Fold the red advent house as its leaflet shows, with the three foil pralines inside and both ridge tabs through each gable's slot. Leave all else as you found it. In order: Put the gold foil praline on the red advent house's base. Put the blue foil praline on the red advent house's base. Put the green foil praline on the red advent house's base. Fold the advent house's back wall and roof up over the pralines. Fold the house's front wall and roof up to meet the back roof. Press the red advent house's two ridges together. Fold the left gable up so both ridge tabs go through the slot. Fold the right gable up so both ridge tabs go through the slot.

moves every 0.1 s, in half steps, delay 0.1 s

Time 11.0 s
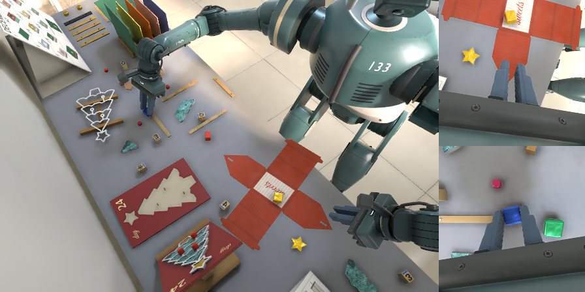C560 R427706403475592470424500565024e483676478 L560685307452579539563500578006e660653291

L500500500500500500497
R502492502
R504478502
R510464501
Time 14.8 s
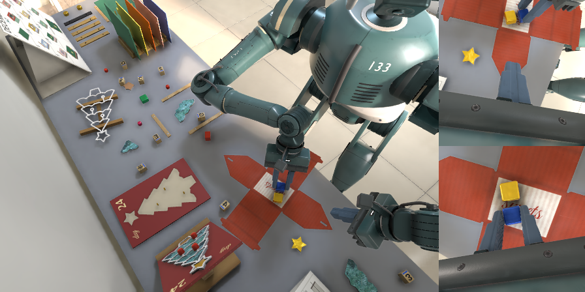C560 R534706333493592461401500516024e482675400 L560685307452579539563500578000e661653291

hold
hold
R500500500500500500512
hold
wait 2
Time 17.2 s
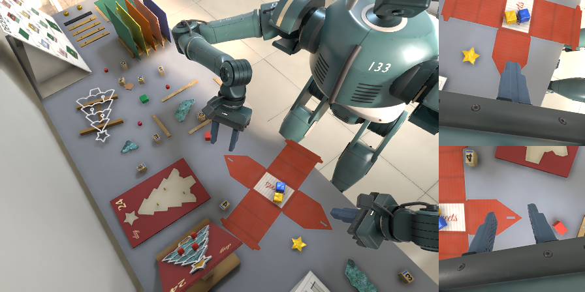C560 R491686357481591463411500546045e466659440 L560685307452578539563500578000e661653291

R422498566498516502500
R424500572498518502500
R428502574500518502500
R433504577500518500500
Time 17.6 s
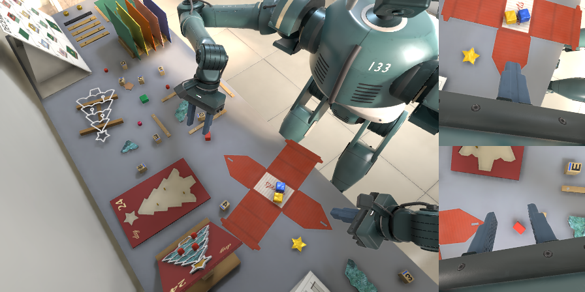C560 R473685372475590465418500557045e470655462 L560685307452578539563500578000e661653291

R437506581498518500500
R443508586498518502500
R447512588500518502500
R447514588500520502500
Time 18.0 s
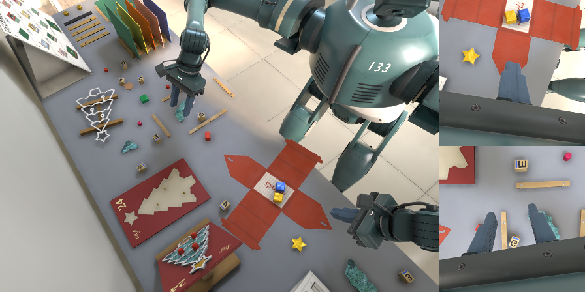C560 R459686390470590467427500568045e479648482 L560685307452578539563500578000e661653291

R445514586498520502500
R439514581498518502500
R431512577500518502500
R432512571500518502500
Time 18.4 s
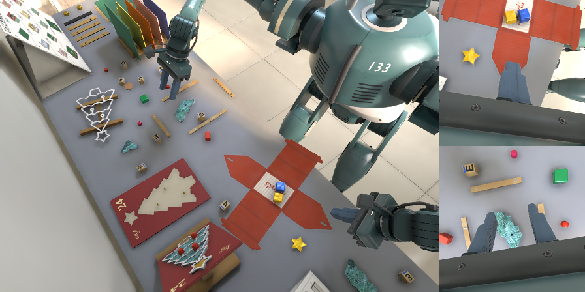C560 R444690411464589472439500579045e493637497 L560685307452578539563500578000e661653291

R439512561500516502500
R454508546500512502500
R471506530500508500500
R487502513
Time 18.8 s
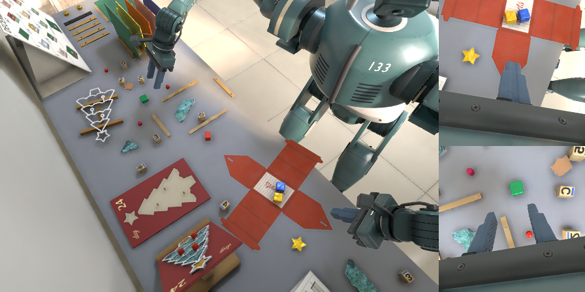C560 R433692422460588475447500585045e495635498 L560685307452579539563500578000e661653291

R496500504
hold
hold
R496506496500500500497
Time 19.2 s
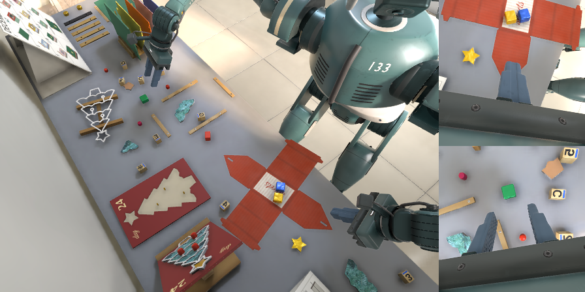C560 R431692424460588476448500586045e496635499 L560685307452579539563500578000e661653291

R489514489
R479524484500498500497
R473530482500496502500
R473534482500496502500
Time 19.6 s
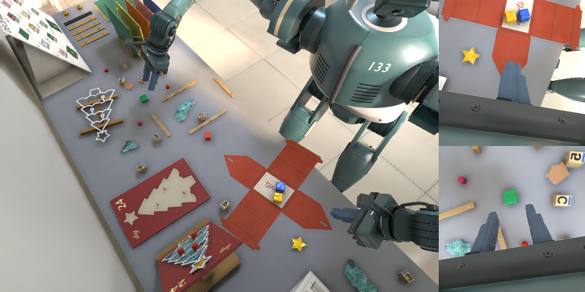C560 R427697421460588475447499585039e491638496 L560685307452579539563500578000e661653291

R475536482498496500497
R481534486
R487530491500500500497
R491522493
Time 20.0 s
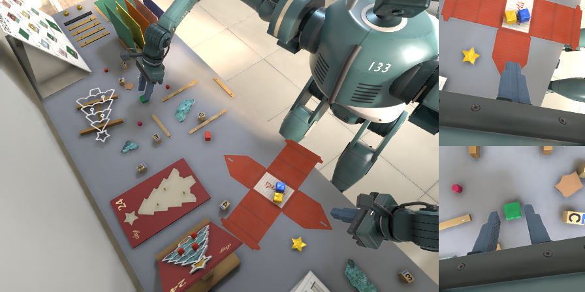C560 R423704418461588474446500584034e488641493 L560685307452579539563500578000e661653291

R492516495500500500497
R496508498
R500504498500500500497
R500500500
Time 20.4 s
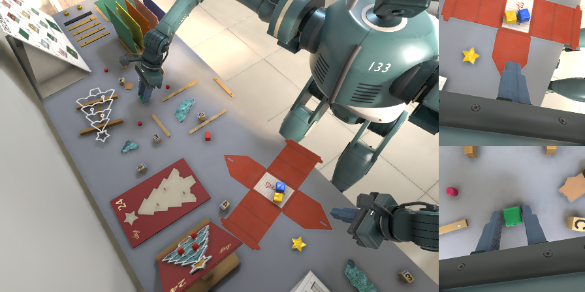C560 R421707417461588474446500584028e486643491 L560685307452579539563500578000e661653291

R500500500500500500497
hold
R500500500500500500497
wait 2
R502490502500500500496
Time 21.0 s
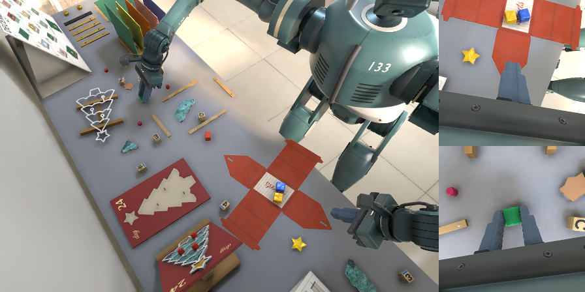C560 R421707417461588474446500584024e486643491 L560685307452579539563500578000e661653291

R506476502500500500509
R514462501
R522454496500498500500
R536456481500496500500
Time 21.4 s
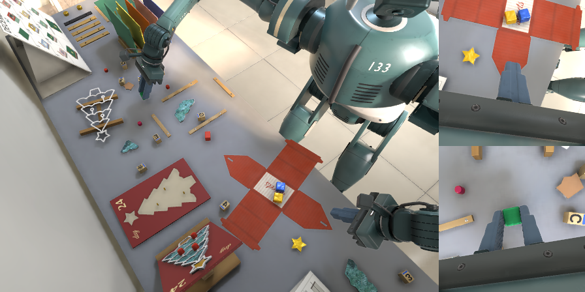C560 R424701417461588474446500584025e488641492 L560685307452579539563500578000e661653291

R551468462500494500500
R563480447500490500500
R570488436500488500500
R570490432500490500500
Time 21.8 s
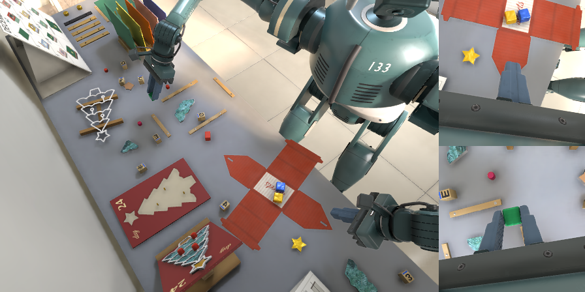C560 R436694408462588472440500580025e488641493 L560685307452579539563500578000e661653291

R568490427500490500500
R566492425500488500500
R565494423500488498500e458536444
R563494423500488498500e459534436
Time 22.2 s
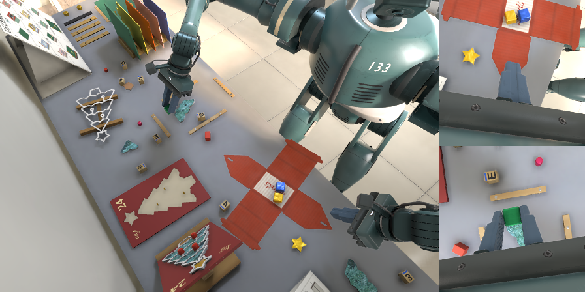C560 R451692392464588469434500575025e481647485 L560685307452579539563500578000e661653291

R565494423500488500500e460532424
R564498425500488500500
R565498423500488500500
R566498425500490500500
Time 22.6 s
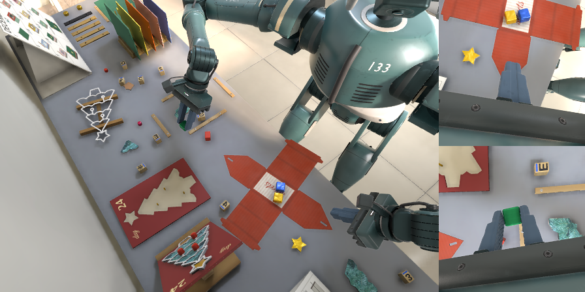C560 R465691375468588466427500569025e472655469 L560685307452579539563500578000e661653291

R568500427500490500500
R572502434500490500500
R576504436500490500500
R581506443500490500500
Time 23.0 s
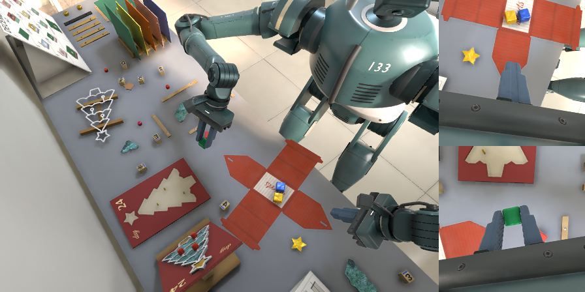C560 R481691359470588464422500563025e468661448 L560685307452579539563500578000e661653291

R585506447500488500500
R587508449500488500500
R585508449500490500500e518506407
R585510449500490500500
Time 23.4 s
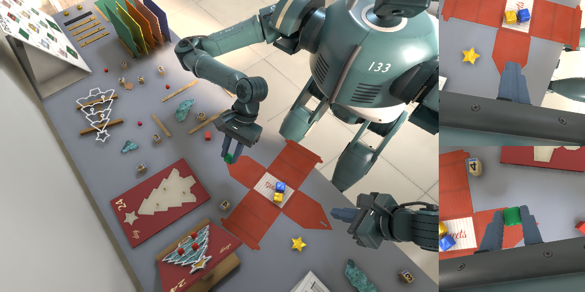C560 R502693346473588461417499556025e470666422 L560685307452579539563500578000e661653291

R584512451500488500500
R574516454500490500500e524492428
R562520459500492500500e521486442
R539530469498494498500e517502467
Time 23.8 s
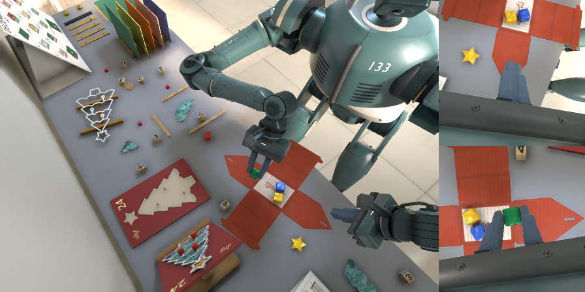C560 R517696337476588460413499550025e474666408 L560685307452579539563500578000e661653291

R518540477498496498500
R505538486
R499532494
R496522498
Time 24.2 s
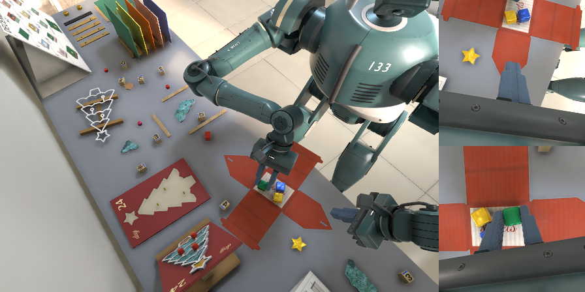C560 R521704332477588459412500548025e477668403 L560685307452579539563500578000e661653291

R498512500
R500506500
R500502500
hold
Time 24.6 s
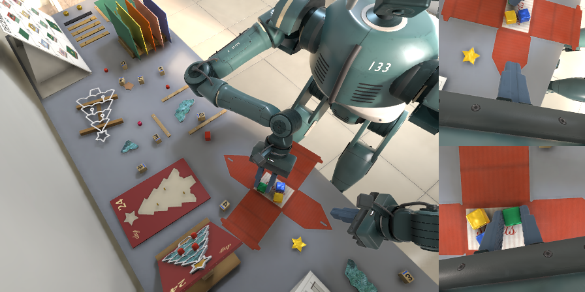C560 R521706332478588458412500548025e477670404 L560685307452579539563500578000e661653291

hold
R500500500502500502512
hold
R500500500500500500500
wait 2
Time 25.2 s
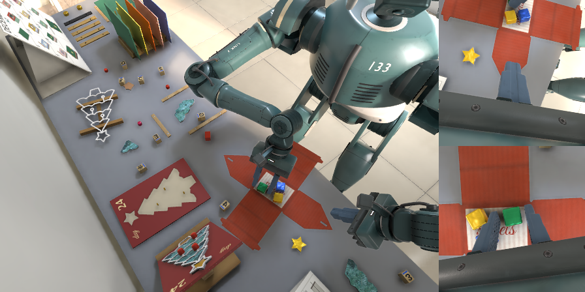C560 R521706332477588459412499548037e478669403 L560685307452579539563500578000e661653291

R500498500
R500492502
R502480504
R506464504500498500500
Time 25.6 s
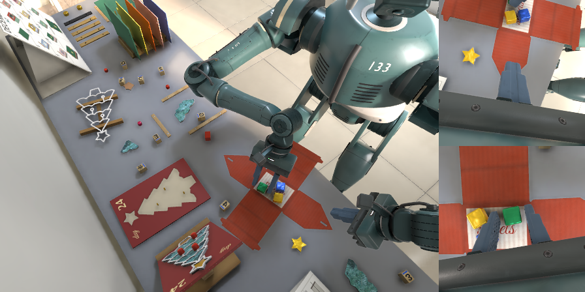C560 R521705332477588459412499548037e477669404 L560685307452579539563500578000e661653291

R510450505500494500500
R511450493502484498540
R512462473506470497540
R511478459508458497540
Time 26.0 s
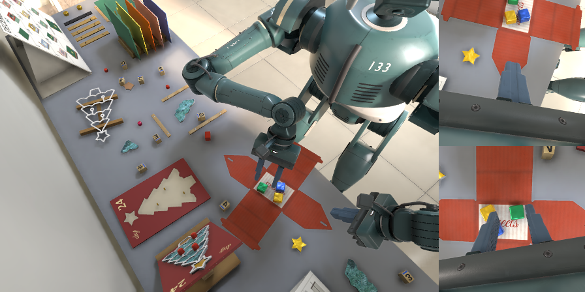C560 R523695331482589458408500540043e477664402 L560685307452579539563500578000e661653291

R510494451508452497540
R508500449510448497540 L494502505
R506502450510444499540 L481506516500498498500
R502502456508444499535 L463512531
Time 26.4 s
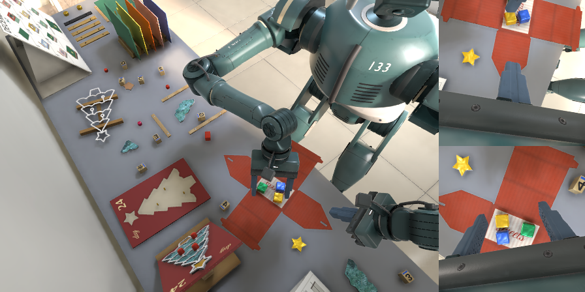C560 R525693321499592462400500503079e478661398 L559685308452579539563500578000e660653291

R497500460510444499500 L446520544
R493500463510444501500 L442530549
R489500467508444503500 L448540546500498500500
R484500471508446505500 L459552535
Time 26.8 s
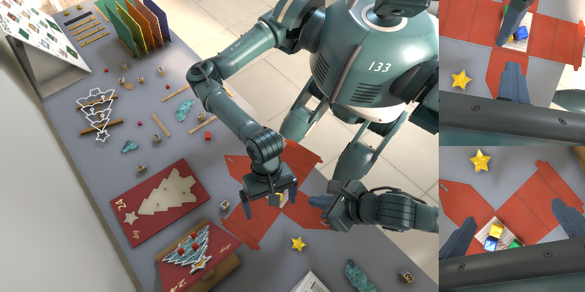C560 R524694312514595472408502461109e481659393 L548691318452579538562500578000e649656287

R478498470508446505500 L470560524
R478504472509450507500 L481556512
R478516478511458511500 L489548507
R481530482515470515500 L496532504
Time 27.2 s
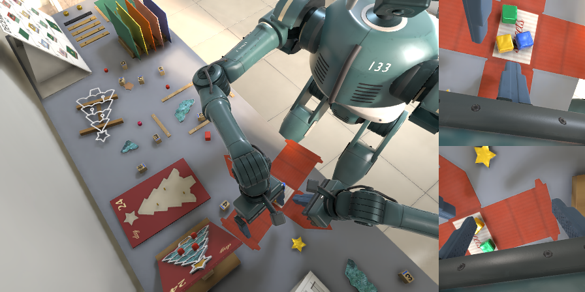C560 R520695306518597485430502429109e487655385 L542703322452579538562499579000e642662286

R487544487517484517500 L498518502
R493544491513494517500
R495534494509498513500
R496520498505500508500
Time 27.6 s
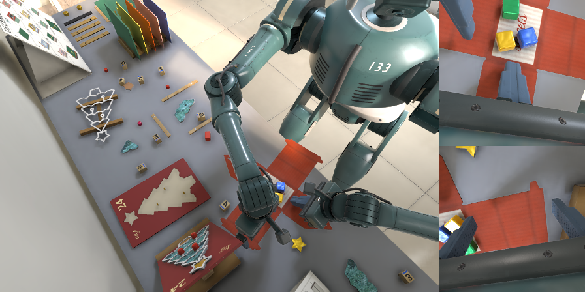C560 R517704303507600498438503421109e496654377 L542706323452579538562500579000e641664286

R498508500
hold
hold
L500504500
L500510500
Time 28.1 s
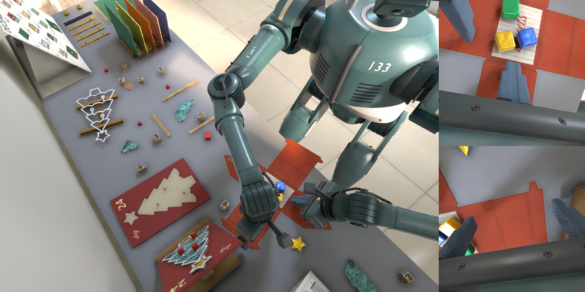C560 R517705303505600499438503422109e497654376 L542706323452579538562500579000e641664286

L500514500
L500514500
L500514500
L502516500
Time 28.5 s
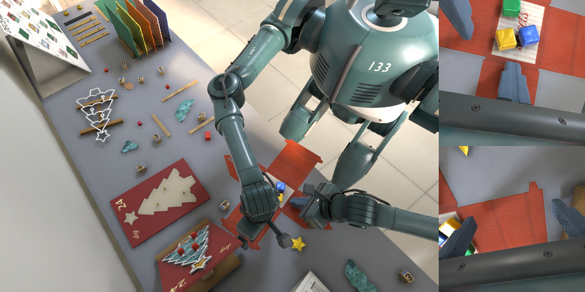C560 R517705303505600499438503422109e497654376 L542708323452579538562500579000e641665287

L502518500
hold
hold
hold
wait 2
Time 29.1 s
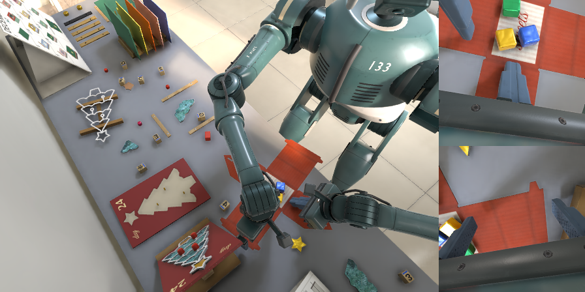C560 R517705303505600499438503422109e497654376 L542708323451578538562501579000e642666287

R500502498502500502500
R498508498504500502500
R498512498506500502500
R498512498506500502500
R500510498504500502500
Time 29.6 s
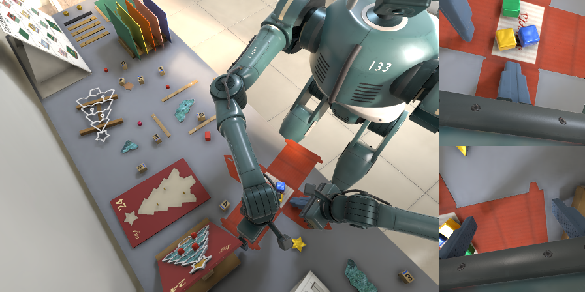C560 R517706303504600501438504422109e498654375 L542708323451578538562501579000e642666287

R500510500
R498512500
R498512498
R498512498
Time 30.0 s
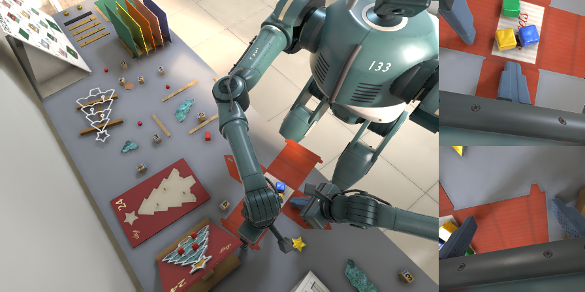C560 R517709303503600503438504422109e499655374 L542708323451578538562501579000e642666287

R500512500
R500502500
hold
hold
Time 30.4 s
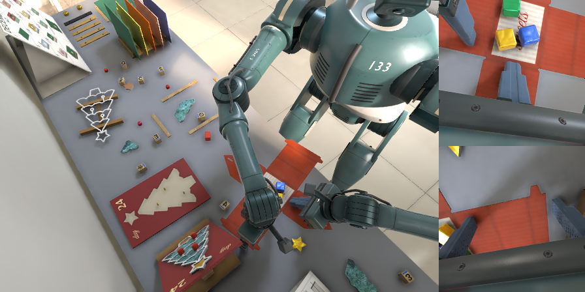C560 R517710303502600503438504422109e499655375 L542708323451578538562501579000e642666287

hold
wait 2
R503502506
R509502511
R505502508
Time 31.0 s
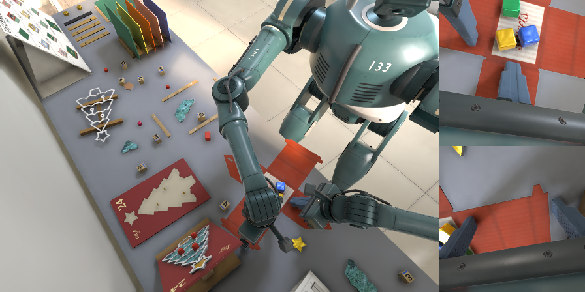C560 R517710304503600503438504422109e499656375 L542708323451578538562500579000e642666287

hold
R502496500
R502492500
R498492496
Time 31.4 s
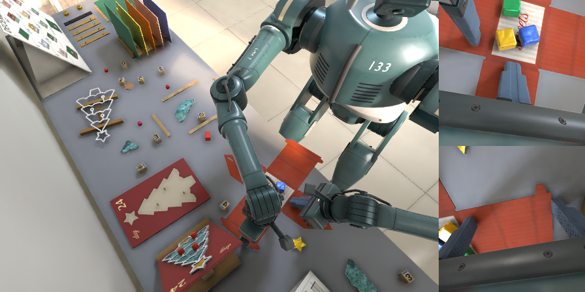C560 R518709304502600503438504422110e498656376 L542708323451578538562500579000e642666287

R495498492
R495506494
R498510498
R500508498
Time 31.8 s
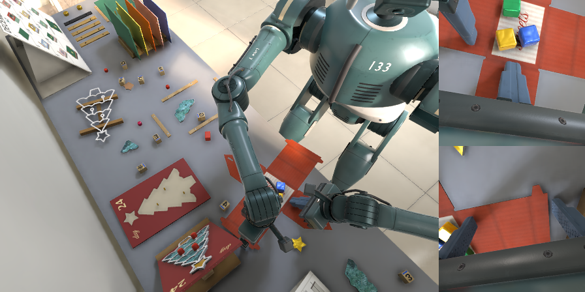C560 R517709303503600503438504422109e499655375 L542708323451578538562500579000e642666287

R500504498
R502502504
R505502508
hold
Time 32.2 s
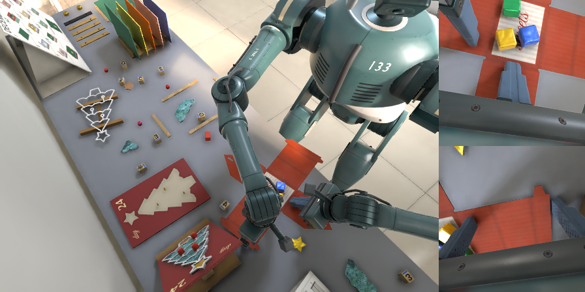C560 R518710304503600503438504422109e499656375 L542708323451578538562500579000e642666287

hold
R502494502
R502488502
R502484502
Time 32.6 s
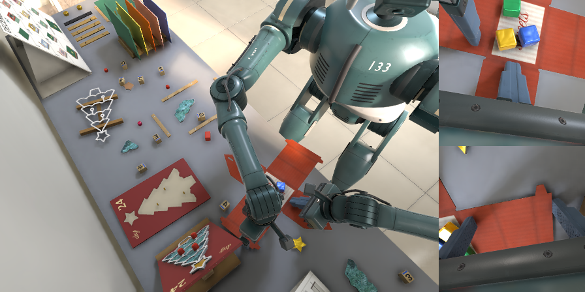C560 R518709304502600503438503422110e498655376 L542708323451578538562500578000e642666287

R504484502
R504484504
R504484504
hold
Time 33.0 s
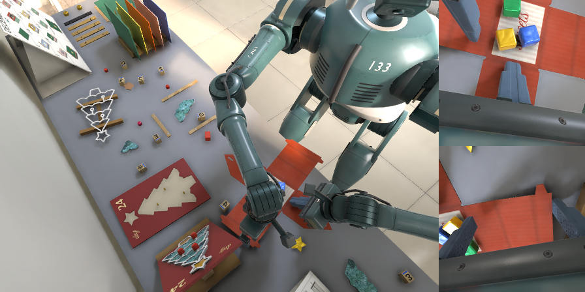C560 R518705305502600502438503422110e497654376 L542708323451578538562500578000e642666287

hold
R502500500
hold
R502500502500498498500
R504496502493498491500
R508494505485500485500
